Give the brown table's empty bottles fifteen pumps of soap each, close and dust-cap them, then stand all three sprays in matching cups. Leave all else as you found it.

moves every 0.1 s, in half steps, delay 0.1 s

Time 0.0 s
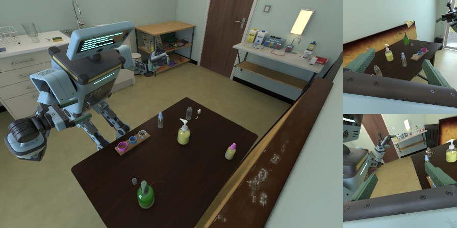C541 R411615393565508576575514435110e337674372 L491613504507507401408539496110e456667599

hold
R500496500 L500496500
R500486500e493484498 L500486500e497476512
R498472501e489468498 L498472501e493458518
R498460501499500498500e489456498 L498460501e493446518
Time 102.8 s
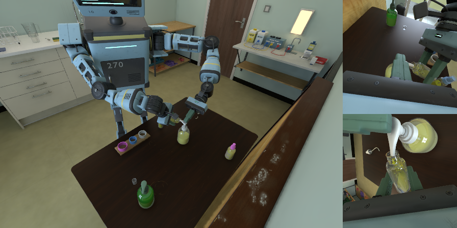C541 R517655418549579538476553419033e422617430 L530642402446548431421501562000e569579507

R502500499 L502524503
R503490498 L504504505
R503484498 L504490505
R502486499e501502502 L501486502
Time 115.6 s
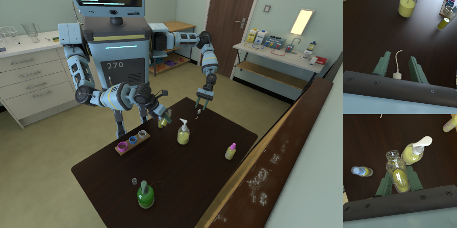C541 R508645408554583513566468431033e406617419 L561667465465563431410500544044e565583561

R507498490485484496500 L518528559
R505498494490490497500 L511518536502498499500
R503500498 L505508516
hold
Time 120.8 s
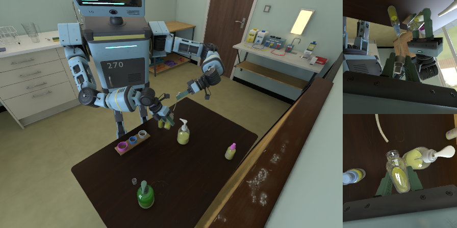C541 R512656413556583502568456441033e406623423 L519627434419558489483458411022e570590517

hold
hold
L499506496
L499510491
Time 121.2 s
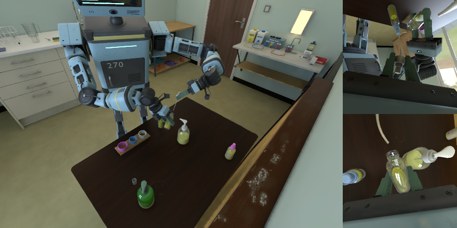C541 R512656413556583502568456441033e406623423 L519627434419557489483458411022e570590517

L495514486498500501500
L494514482
L494512482
L494510482
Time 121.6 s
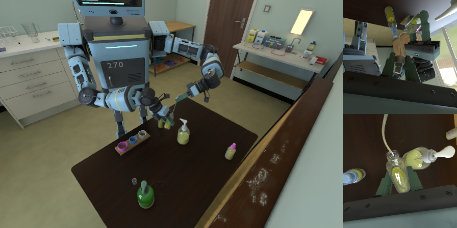C541 R511656413555583502568456441033e406623423 L518630431419557489483458411022e569592513

L494508482
L493508483497500500500
L494510485493500500500
L495512489486498505500
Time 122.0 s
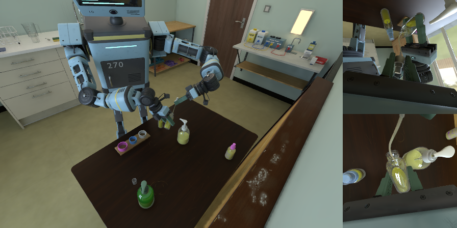C541 R511656413556583502568456441033e406623423 L516632427419557487483456412022e568593510

L496516495476494508500
L498520501467492509500
R500500503498500501500 L496524505464492511500
L496524505464494511500
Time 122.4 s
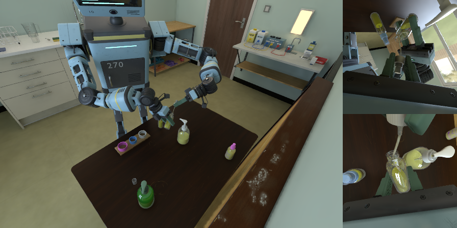C541 R511656413555583502568456441033e406623423 L516636427416546472490436423022e569598518

L496526501465494510500
L496526498467494509500
L495524494475494506500
L493522490484496505500
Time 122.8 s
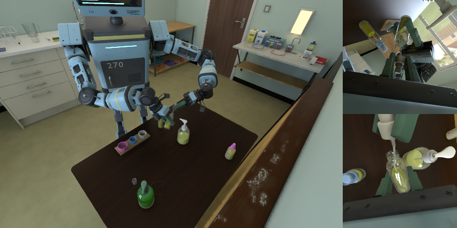C541 R511656414555583502568456441033e406623423 L515642426415533459498420440022e568603523

L493518490
L496514491
L498506494
hold
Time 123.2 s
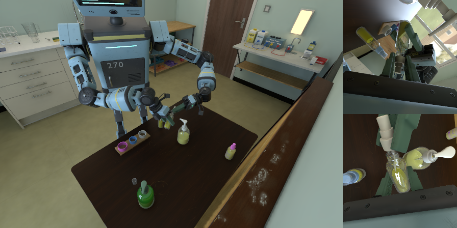C541 R511656413555583502568456441033e406623423 L514645424415531458499418443022e567606521

hold
hold
hold
hold
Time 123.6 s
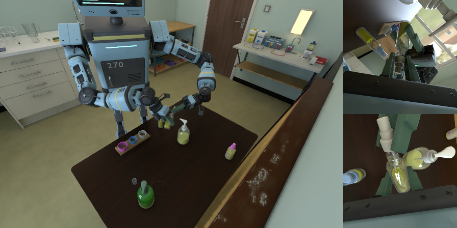C541 R511656414555583502568456441033e406623423 L514645425415531458499418443022e567606522

hold
hold
hold
hold
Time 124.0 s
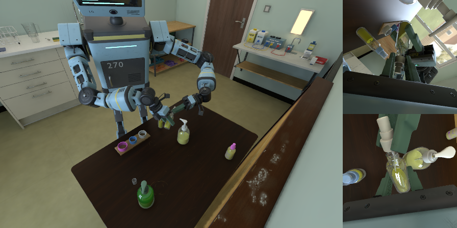C541 R511656414555583502568456441033e406623423 L514645425415531458499418443022e567606522

hold
hold
hold
L494502499499488491500
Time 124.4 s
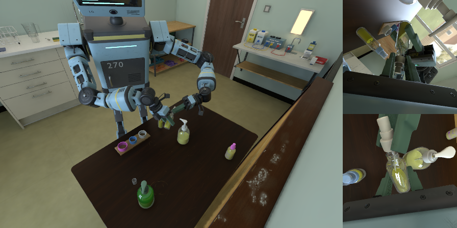C541 R511656414555583502568456441033e406623423 L514645425415531458499418443022e567606522

L490504497500476483500
R500498500 L490504497501482487500
L495504494
L497506492
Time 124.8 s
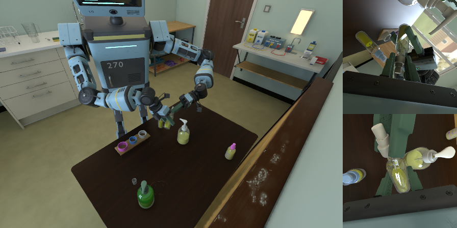C541 R511656414555583502568456441033e406623423 L512645424423537448499418443022e568603525

L499504496
L500502497
L503502498
L506504495
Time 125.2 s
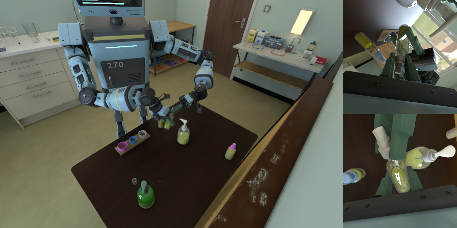C541 R511656413555584501568456441033e406623423 L512646423423537449499418443022e568604524

L508504494500498500500
L506502495500498500500
L502500496500500500500
L502502499500502500500
